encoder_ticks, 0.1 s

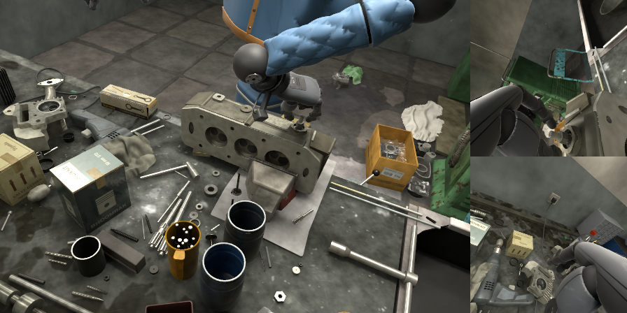R joints 106 0 -105 85 -112 74 -89, 525 80 366, 0 0 -100, 100 0 0, 96, tips 17 -13 122, 29 106 123, 6 107 125, -18 107 121. L joints 75 71 -106 104 -75 107 1, 222 421 193, -35 -29 -89, 87 -44 -20, 13, tips 15 -26 124, 25 -66 126, 6 -44 74, -13 -41 66. Torso joints 504. Camera 712 892 647, -42 -61 -68, -87 49 9
3253,2049,850,3014,774,2890,1036,96,17,-13,122,29,106,123,6,107,125,-18,107,121,2901,2861,839,3234,1189,3266,2061,13,15,-26,124,25,-66,126,6,-44,74,-13,-41,66,504

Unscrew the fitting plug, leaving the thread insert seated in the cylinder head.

3253,2049,851,3015,774,2890,1036,96,17,-13,122,29,106,124,6,107,125,-18,107,121,2907,2867,843,3242,1195,3274,2067,11,17,-27,124,25,-65,126,6,-44,75,-13,-40,66,504
